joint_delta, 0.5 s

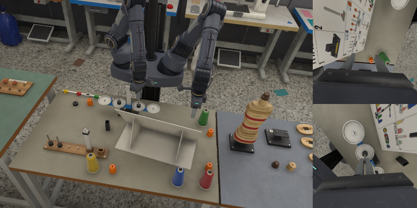R joints -63 49 -33 120 17 30 135, 322 -9 152, 0 0 -100, 91 -41 0, 6. L joints 3 25 -6 100 -21 54 -86, 458 297 236, 0 0 -100, -100 0 0, 60. Torso joints 569. Base. Camera 1326 177 1099, -71 -6 -70, -14 99 6

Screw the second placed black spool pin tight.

R451528436500610519694494 B500500500
